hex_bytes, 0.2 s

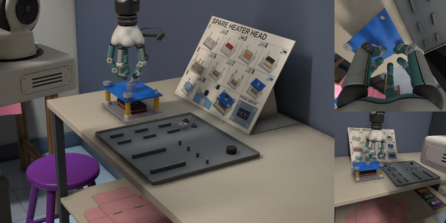R -114 497 1630, 0 100 1, -84 1 -54, 36, tips 0 -26 146, 25 -8 147, 15 21 147, -15 21 147, -25 -8 147. Base. Camera 645, 0 36 93, 100 -1 0

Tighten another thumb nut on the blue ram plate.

8CD89F8207F1814664C55800800800800800800800800800800800800800800800800800800
